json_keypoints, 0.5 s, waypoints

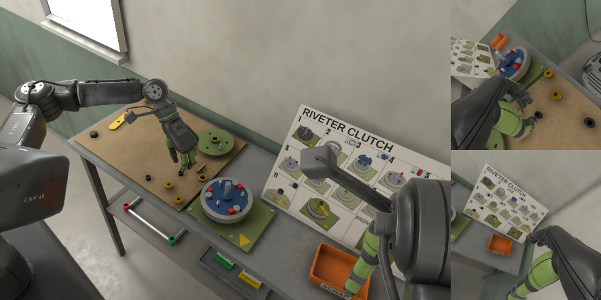R 358 -339 382, 0 0 -100, 100 0 0, 96, tips 15 -12 123, 21 106 124, 4 106 125, -13 107 122, -28 104 102. L 473 176 66, 0 0 -100, 0 100 0, 24, tips 15 -27 124, 23 -66 126, 6 -66 125, -10 -40 66, -21 -40 60. Base. Camera 79 -305 736, 56 44 -70, 67 -74 7
{"right": {"points": [357.9, -339.1, 502.4, 299.6, -338.8, 382.5, 415.6, -338.8, 382.2], "thumb": [14.9, -12.0, 123.1], "index": [21.1, 105.6, 124.2], "middle": [3.9, 106.3, 125.3], "ring": [-12.5, 106.7, 121.6], "little": [-28.1, 104.4, 102.2]}, "left": {"points": [473.3, 175.2, 186.1, 473.1, 197.6, 66.2, 473.0, 153.9, 66.0], "thumb": [15.2, -27.4, 124.4], "index": [23.4, -66.2, 125.6], "middle": [6.1, -66.1, 125.3], "ring": [-10.0, -40.0, 66.4], "little": [-21.3, -39.6, 59.8]}, "base": [0.0, 0.0, 0.000]}

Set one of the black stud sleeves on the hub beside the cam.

{"right": {"points": [357.3, -338.5, 502.4, 299.2, -338.3, 382.5, 415.2, -338.3, 382.3]}, "left": {"points": [473.1, 175.8, 178.2, 472.9, 198.1, 58.3, 472.9, 154.7, 58.0], "thumb": [15.3, -27.3, 124.6], "index": [23.3, -66.4, 125.6], "middle": [6.1, -65.4, 125.0], "ring": [-9.9, -40.2, 65.6], "little": [-21.3, -38.6, 59.7]}, "base": [-0.2, -0.8, -0.001]}
